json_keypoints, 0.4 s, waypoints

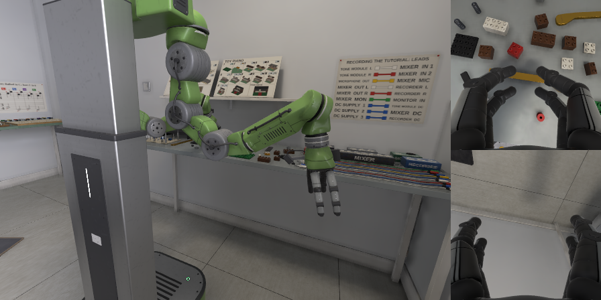R 63 -649 841, -1 -20 -98, 98 21 -5, 126, tips 18 -74 147, 18 74 147, -18 74 147, -18 -74 147. L 632 9 881, 58 6 -81, 11 -99 0, 28, tips 18 22 147, 18 -22 147, -18 -23 147, -18 23 147. Base. Camera -535 -627 1107, 88 41 -24, 43 -90 2
{"right": {"points": [64.3, -624.7, 958.3, -7.9, -664.4, 844.5, 134.7, -633.8, 837.1], "thumb": [18.4, -73.8, 146.7], "index": [18.4, 73.7, 146.7], "middle": [-18.4, 73.7, 146.7], "ring": [-18.4, -73.7, 146.7]}, "left": {"points": [562.2, 1.9, 978.5, 635.0, -14.6, 881.4, 629.7, 33.6, 881.4], "thumb": [18.4, 22.3, 147.0], "index": [18.4, -22.2, 147.0], "middle": [-18.4, -23.0, 146.9], "ring": [-18.4, 22.7, 146.9]}, "base": [0.0, 0.0, 0.000]}

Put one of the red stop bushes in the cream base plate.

{"right": {"points": [64.2, -624.6, 958.3, -7.8, -664.4, 844.5, 134.9, -633.8, 837.2], "index": [18.4, 73.6, 146.7], "middle": [-18.4, 73.6, 146.7], "ring": [-18.4, -73.6, 146.7]}, "left": {"points": [512.4, -54.4, 949.8, 585.0, -61.7, 851.6, 573.6, -14.8, 851.5], "thumb": [18.4, 21.7, 147.0], "index": [18.4, -21.6, 146.8], "middle": [-18.4, -22.2, 146.7], "ring": [-18.4, 22.8, 146.8]}}
